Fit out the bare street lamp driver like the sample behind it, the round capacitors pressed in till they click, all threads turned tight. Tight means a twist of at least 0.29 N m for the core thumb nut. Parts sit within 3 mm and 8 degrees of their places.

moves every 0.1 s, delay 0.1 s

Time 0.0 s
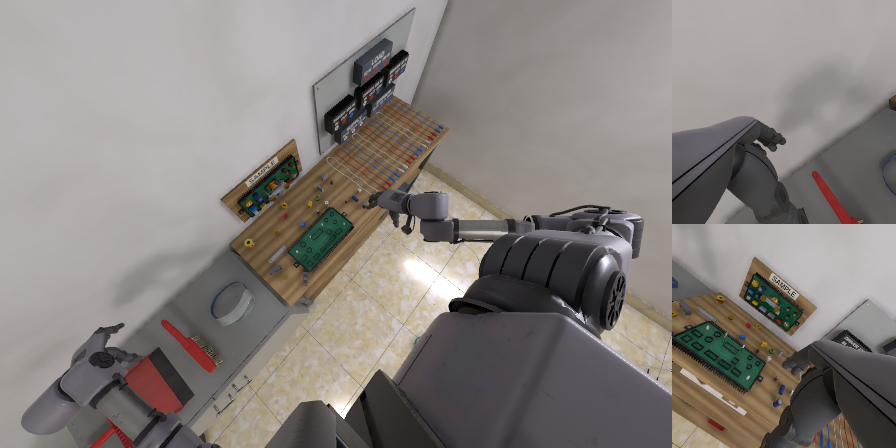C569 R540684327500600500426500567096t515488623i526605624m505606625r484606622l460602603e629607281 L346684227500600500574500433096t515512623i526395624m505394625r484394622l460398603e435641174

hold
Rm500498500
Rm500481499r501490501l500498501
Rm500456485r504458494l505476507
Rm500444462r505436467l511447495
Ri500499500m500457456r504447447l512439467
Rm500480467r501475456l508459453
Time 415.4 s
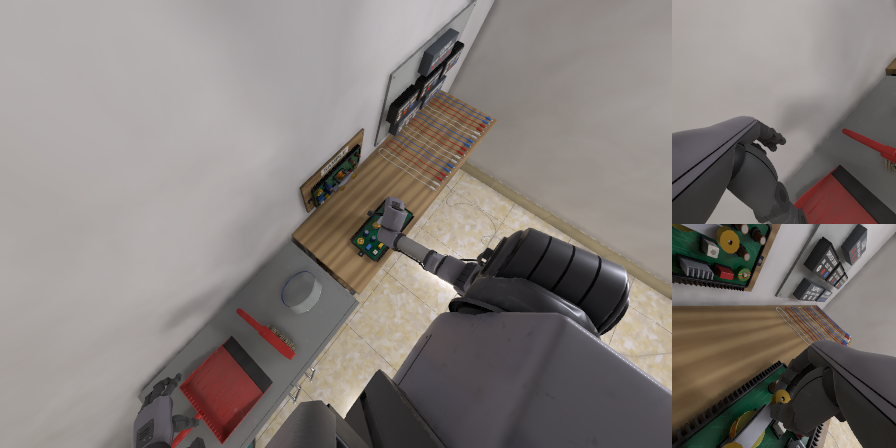C568 R556727352500600501534499594014t515532624i522560625m505562625r488543556l472541551e591647267 L404673198491600499563504422096t515512623i526395624m505394625r484394622l460398603e466620110

R501499502499512500500
R501499502500512500500
R501499501500513499500
R501499501500513499500
R501499501500513500500
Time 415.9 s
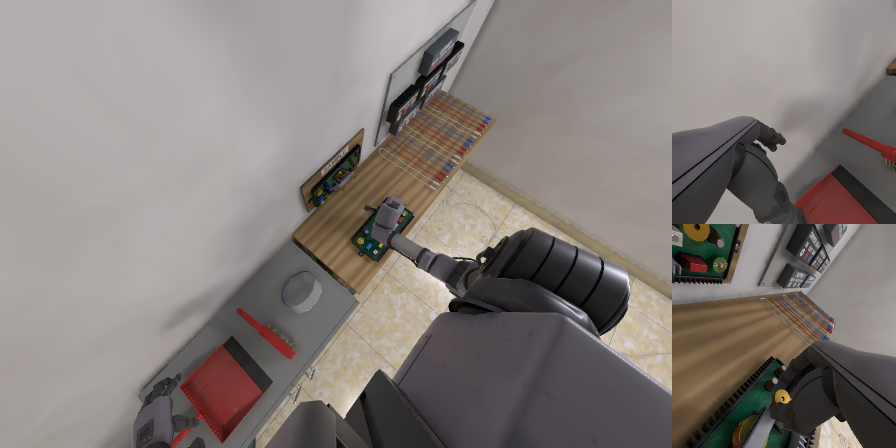C569 R556727353500600500553500585014t515532624i522560625m505562625r488543556l472541551e587648268 L404673198491600499563504422096t515512623i526395624m505394625r484394622l460398603e467620110

R501499501500513500500
R501499501500513500500
R501499501500512500500
R501499501500512500500
R501499501500512499500
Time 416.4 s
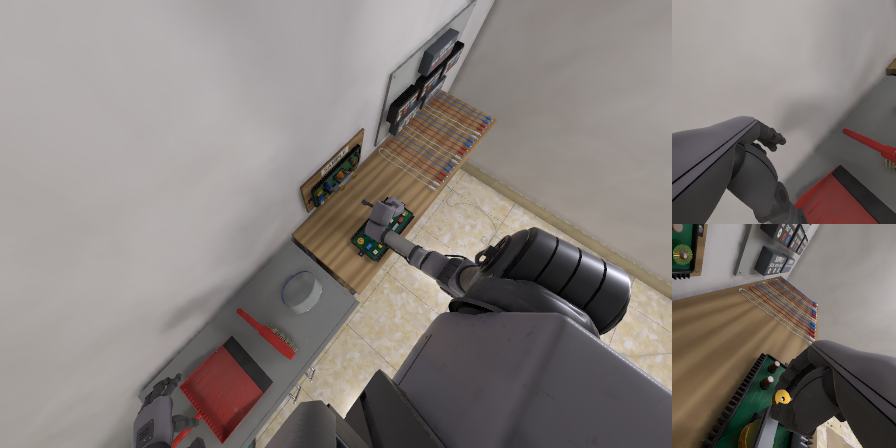C568 R556727353499600500570500571014t514532624i522560625m505562625r488543556l472541551e582649270 L404673198491600499563504422096t515512623i526395624m505394625r484394622l460398603e467620110

R501499501500510499500
R501499501500507500500
R502499501500505500500
R502499501500504500500
R502499500500504500500
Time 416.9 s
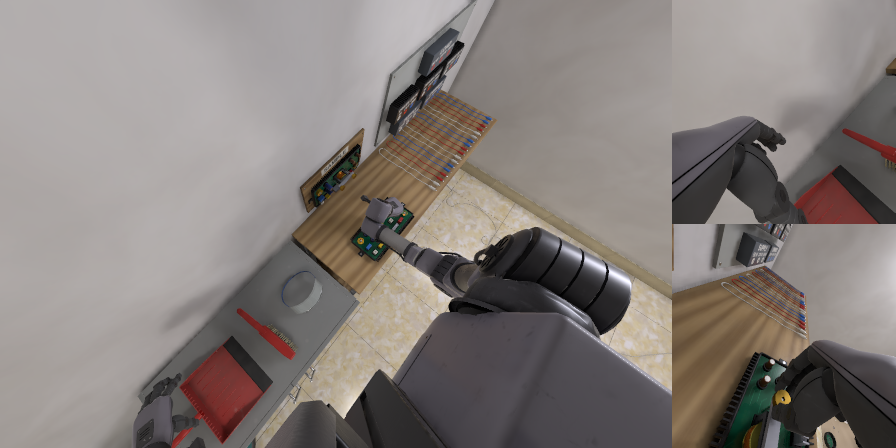C568 R556727353500600500579500561014t513532624i522560625m505562625r488543556l472541551e578650272 L404673198491600499563504422096t515512623i526395624m505394625r484394622l460398603e467620110

R501500501500499500500
hold
hold
Rt513548470m500474485
hold
R501499501500502500500
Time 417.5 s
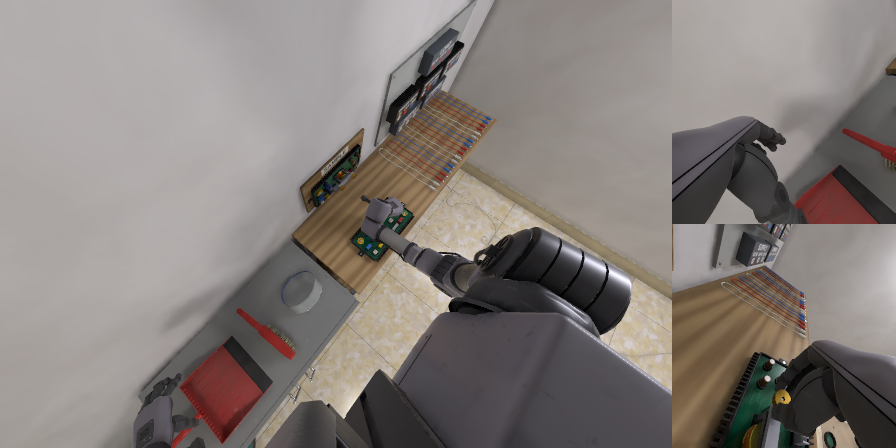C568 R556727353500600500579500562014t514532624i522560625m505562625r488543556l472541551e578650272 L404673198491600499563504422096t515512623i526395624m505394625r484394622l460398603e467620110

R502499501500507499500
R502499501500510499500
R502499501500508500500
R501500501500497500500
hold
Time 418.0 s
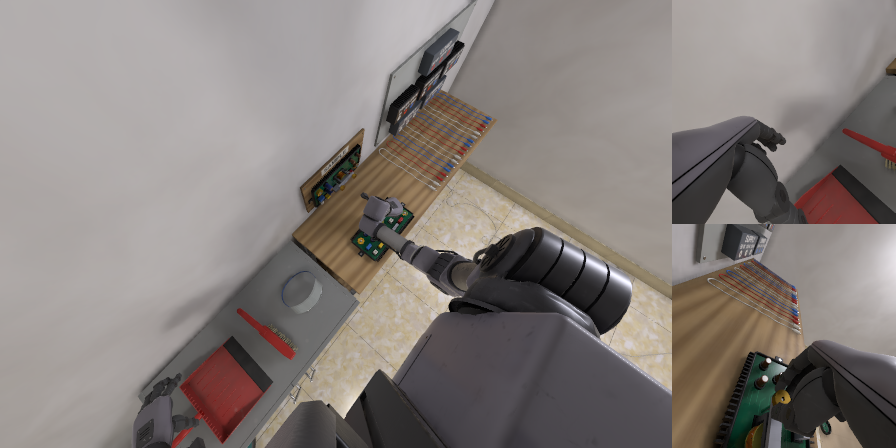C568 R556727353500600500584500554014t514532624i522560625m505562625r488543556l472541551e576650274 L404673198491600499563504422096t515512623i526395624m505394625r484394622l460398603e467620110

hold
hold
hold
R501499501500505500500
R501499501500510500500
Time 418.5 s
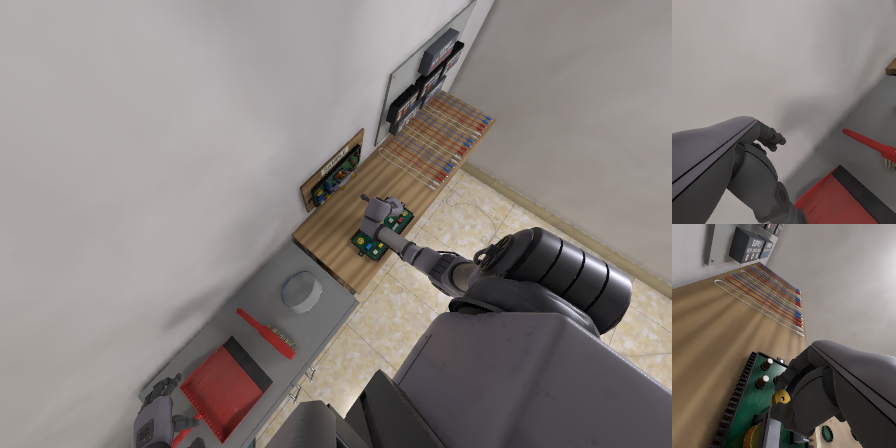C569 R556727353500600500582500557014t515532624i522560625m505561625r488543556l472541551e577650273 L404673198491600499563504422096t515512623i526395624m505394625r484394622l460398603e467620110

R502499501500512500500
R502499501500512500500
R502499501500510500500
R501499501500507500500
R501499501500505500500
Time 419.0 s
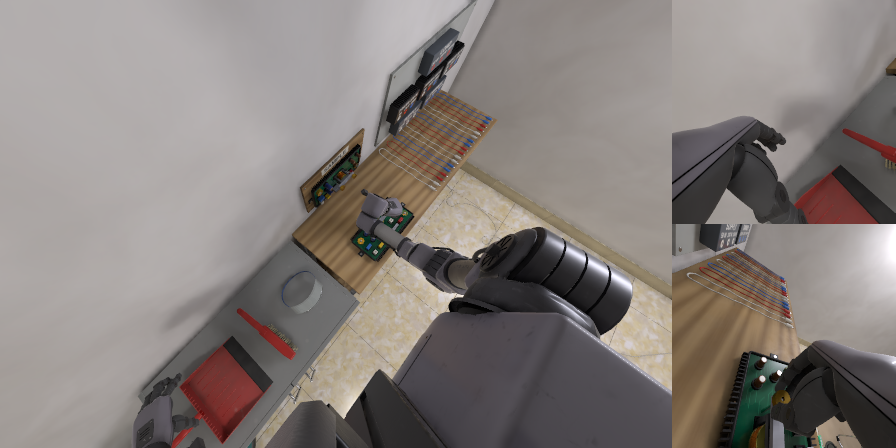C568 R556727353499600500591500542014t514532624i522560625m505561625r488543556l472541551e573650276 L404673198491600499563504422096t515512623i526395624m505394625r484394622l460398603e467620110

R502499501500505499500
R501500500500499500500
hold
hold
hold
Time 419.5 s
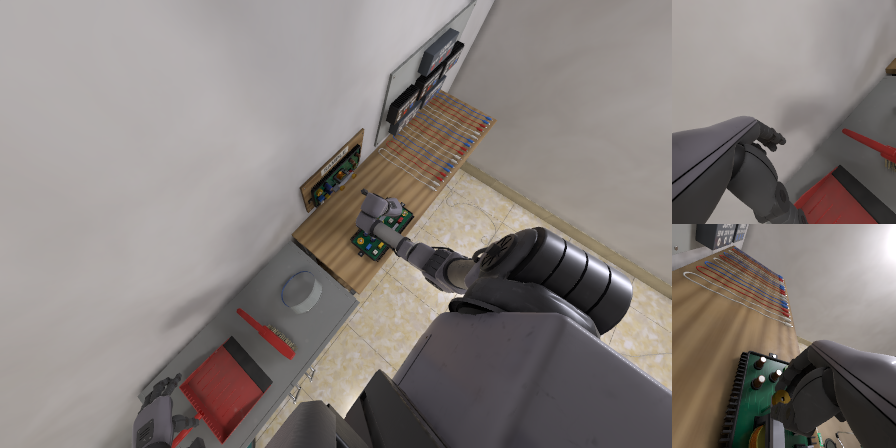C568 R556727353499600500591500541014t514532624i522560625m505561625r488543556l472541551e573650276 L404673198491600499563504422096t515512623i526395624m505394625r484394622l460398603e467620110

hold
R501499501500509500500
R502499501500516499500
R502499501500512499500t514548470i498475488m500475486
hold
hold
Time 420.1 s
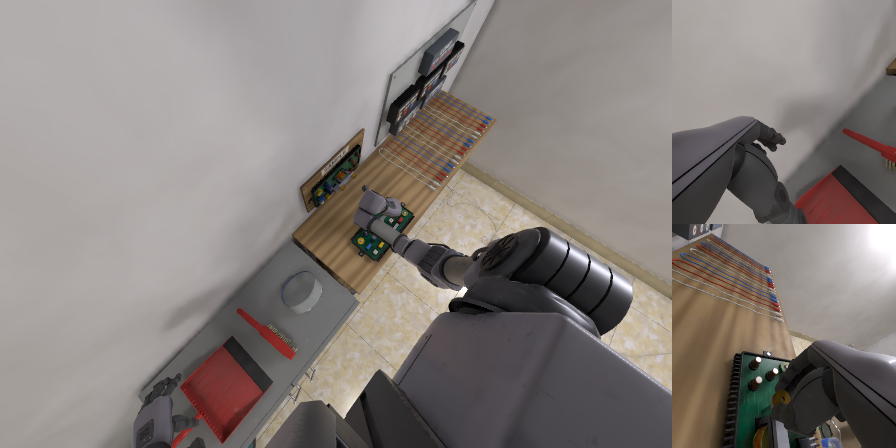C568 R556727353500600500596500529014t514532624i522560625m505561625r488543556l472541551e570650279 L404673198491600499563504422096t515512623i526395624m505394625r484394622l460398603e467620110

hold
R501499501500504500500
R501499501500507500500
hold
Rt509548470
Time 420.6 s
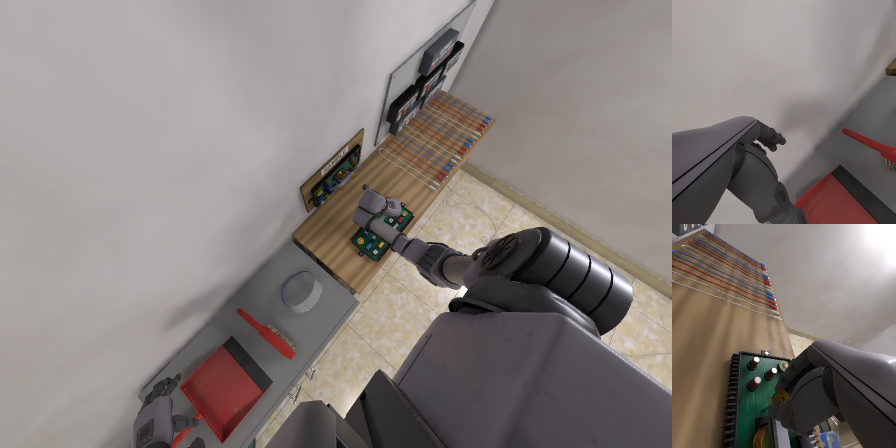C568 R556727353500600500597500524014t518531624i522560625m505561625r488543556l472541551e569650279 L404673198491600499563504422096t515512623i526395624m505394625r484394622l460398603e467620110

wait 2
Rt505527489i499487495m500487494
Rt501500500i500500501m500499500
Rt501500500i500501500m500501500
R501499500t501500500
Rt501501499i500501499m500500499
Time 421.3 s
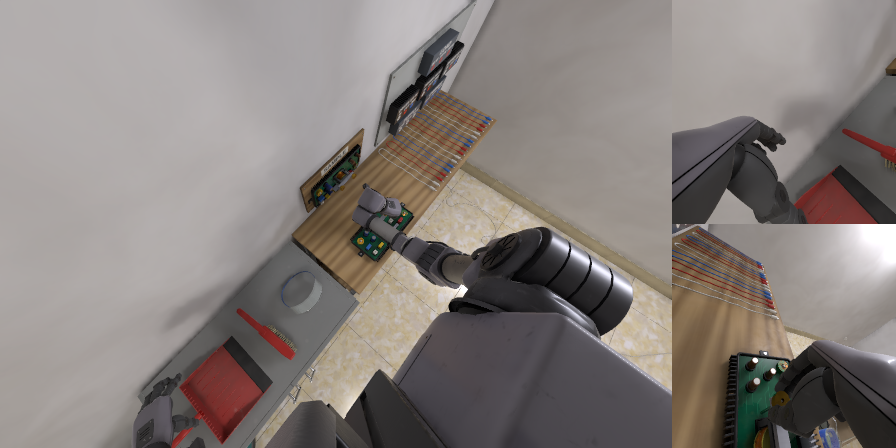C568 R557727353500600500597500523019t516528625i522561625m505563626r488543556l472541551e569650280 L404673198491600499563504422096t515512623i526395624m505394625r484394622l460398603e467620110

Rt501501499i500501499m500501499
Rt501497499i500505500m500505500
Rt500494499i501510500m500509500r500498504l500498504
Rt499490500i501512501m500510501r500497506l500499504
Rt498493500m500508500r500498507l500499504
Rm500504500r500499506l500499504
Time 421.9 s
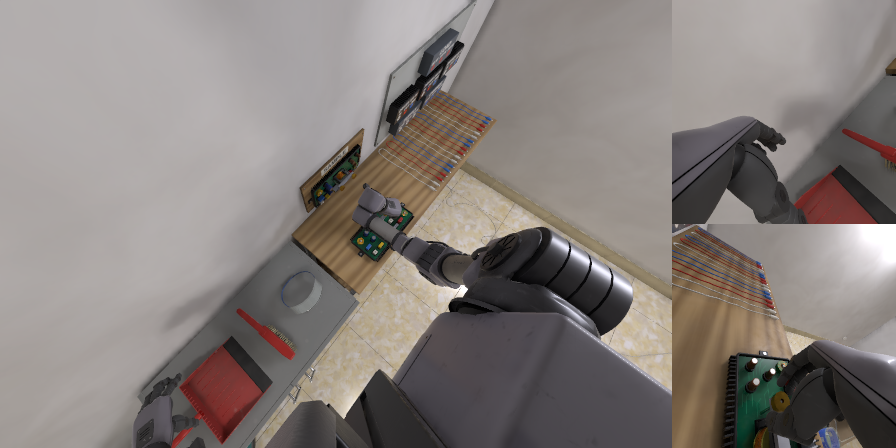C568 R557727353500600500597500522034t517522624i523571625m505571625r488541559l473539554e569650280 L404673198491600499563504422096t515512623i526395624m505394625r484394622l460398603e467620110

Rt499500500i500501500m500501500r500500504l500499504
Rl500499503
Rr500500501l500499502
Rr500500501
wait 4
R500499500
R500495500
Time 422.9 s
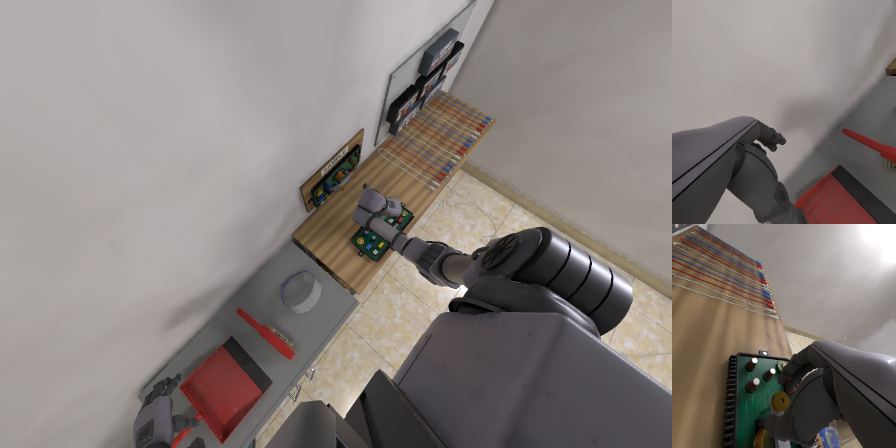C568 R557727353500600500597500522041t515519624i523575625m505574626r489540566l473537559e569650280 L404673198491600499563504422096t515512623i526395624m505394625r484394622l460398603e467620110

R500489500
R502485499500493500500
R506482497500481500500
R510482494500469500500
R512484492500461500500
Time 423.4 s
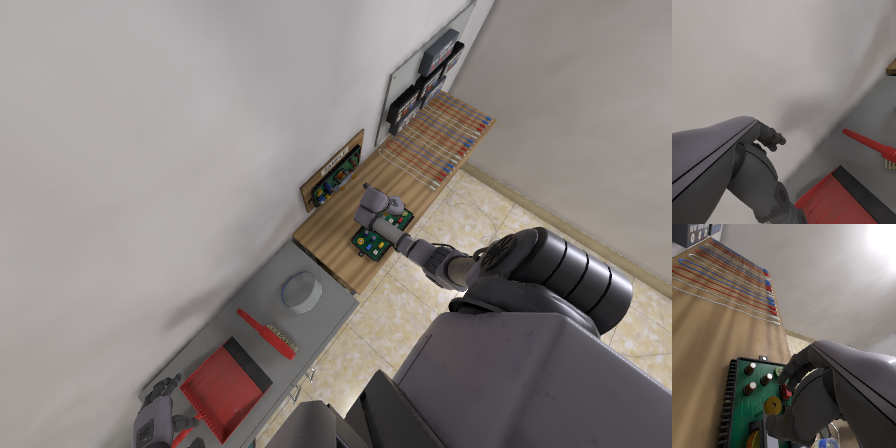C568 R558721352500600500594500534041t515519624i523575625m505574626r489540566l473537559e576650276 L404673198491600499563504422096t515512623i526395624m505394625r484394622l460398603e467620110

R513484492500456500500
R513484492500455500500
R513484492500455500500
R513485492500455501500
R514484492500454501500
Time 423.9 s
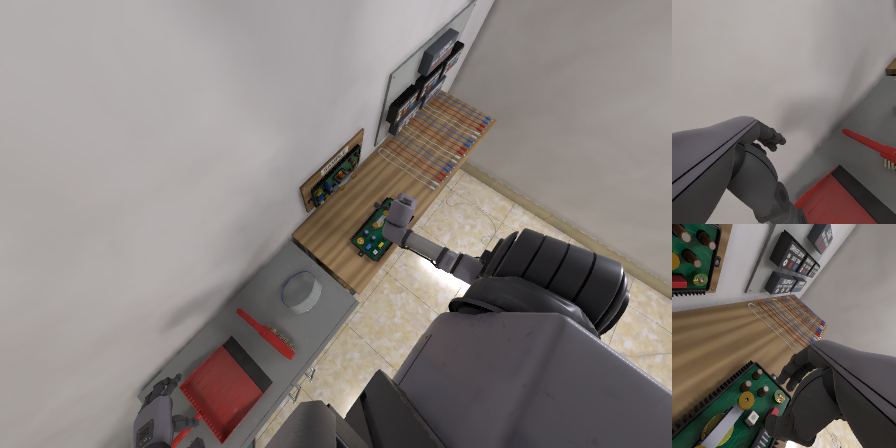C568 R564712348501600500544500590041t515519624i523575625m505574626r489540566l473537559e604641266 L404673198491600499563504422096t515512623i526395624m505394625r484394622l460398603e466620110

R513484492500455501500
R511485492500458501500
R510488494500465501500
R507492496499476501500
R503497499499490501500
